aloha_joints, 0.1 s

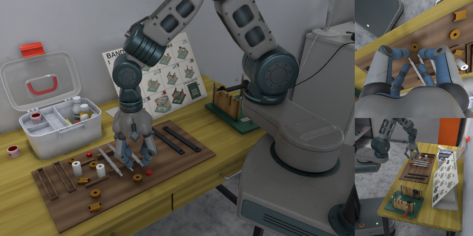R joints 34 -72 28 115 0 37 41, 475 125 90, -1 -1 -100, 100 -5 0, 41, tips 0 -30 157, 30 0 157, 0 30 157, -29 0 158. Torso joints 583. Base. Camera 32 637 624, 44 -73 -52, -86 -52 0
[0.588, -1.261, 0.487, 2.012, 0.008, 0.654, 0.717, 0.25, 0.000, -0.030, 0.157, 0.030, 0.000, 0.157, 0.000, 0.030, 0.157, -0.029, 0.000, 0.158, 0.583, 0.000, 0.000, 0.000]

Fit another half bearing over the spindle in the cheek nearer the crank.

[0.467, -1.226, 0.571, 1.898, 0.004, 0.676, 0.701, 0.26, 0.000, -0.030, 0.158, 0.030, 0.000, 0.158, 0.000, 0.030, 0.158, -0.030, 0.000, 0.158, 0.583, 0.000, 0.000, 0.000]
